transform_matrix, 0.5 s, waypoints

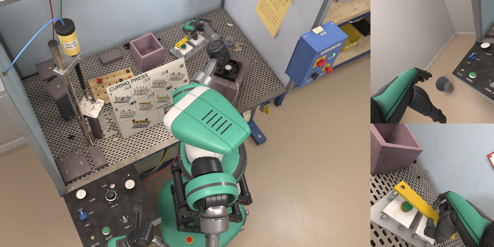R -81 -870 95, -16 -14 -98, 61 -79 1, 12, tips 19 28 107, 19 64 108, 6 45 63, -10 43 56, -22 42 51. L 410 314 255, 0 0 -100, -100 0 0, 96, tips 15 12 123, 21 -106 124, 4 -106 125, -13 -107 122, -28 -104 102. Base. Camera 279 691 1758, -12 -50 -86, -99 17 4
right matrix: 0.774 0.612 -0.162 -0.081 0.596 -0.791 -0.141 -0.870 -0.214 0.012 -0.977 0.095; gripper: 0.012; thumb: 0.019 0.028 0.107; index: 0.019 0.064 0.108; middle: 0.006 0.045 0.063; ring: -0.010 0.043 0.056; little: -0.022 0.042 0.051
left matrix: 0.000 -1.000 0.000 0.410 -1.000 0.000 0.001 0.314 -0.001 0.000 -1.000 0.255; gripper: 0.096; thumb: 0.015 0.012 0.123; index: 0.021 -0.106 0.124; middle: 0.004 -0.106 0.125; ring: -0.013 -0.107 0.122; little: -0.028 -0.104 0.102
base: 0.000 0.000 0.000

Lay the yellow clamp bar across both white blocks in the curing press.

right matrix: 0.772 0.614 -0.162 -0.081 0.598 -0.789 -0.142 -0.870 -0.215 0.013 -0.977 0.091; gripper: 0.000; thumb: 0.020 0.040 0.102; index: 0.021 0.051 0.101; middle: 0.007 0.045 0.063; ring: -0.010 0.044 0.056; little: -0.021 0.041 0.052
left matrix: 0.000 -1.000 0.000 0.410 -1.000 0.000 0.000 0.314 0.000 0.000 -1.000 0.254
